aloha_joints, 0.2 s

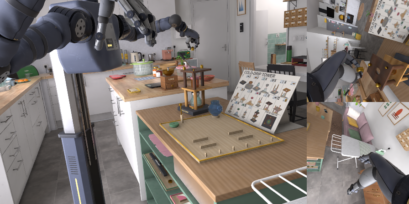R joints -18 69 60 117 81 -98 8, 374 -500 499, 0 0 -100, 100 0 0, 96, tips 15 -12 123, 21 106 124, 4 106 125, -13 107 122, -28 104 102. L joints 115 102 -108 121 40 -83 26, 400 600 433, -14 56 -82, -95 -32 -6, 5, tips 15 -34 123, 15 -63 125, 6 -45 63, -10 -42 56, -22 -42 51. Torso joints 876. Base. Camera 564 -992 496, -27 93 -24, 96 25 -9
[2.011, 1.779, -1.883, 2.103, 0.691, -1.444, 0.458, 0.06, 0.015, -0.034, 0.123, 0.015, -0.063, 0.125, 0.006, -0.045, 0.063, -0.010, -0.042, 0.056, -0.022, -0.042, 0.051, -0.314, 1.208, 1.047, 2.034, 1.411, -1.711, 0.144, 1.00, 0.015, -0.012, 0.123, 0.021, 0.106, 0.124, 0.004, 0.106, 0.125, -0.013, 0.107, 0.122, -0.028, 0.104, 0.102, 0.876, 0.000, 0.000, 0.000]

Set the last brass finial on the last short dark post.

[1.987, 1.782, -1.906, 2.104, 0.666, -1.415, 0.488, 0.00, 0.016, -0.044, 0.120, 0.016, -0.053, 0.122, 0.006, -0.045, 0.063, -0.011, -0.042, 0.056, -0.022, -0.042, 0.051, -0.314, 1.208, 1.047, 2.034, 1.412, -1.711, 0.145, 1.00, 0.015, -0.012, 0.123, 0.021, 0.106, 0.124, 0.004, 0.106, 0.125, -0.013, 0.107, 0.122, -0.028, 0.104, 0.102, 0.876, 0.000, 0.000, 0.000]
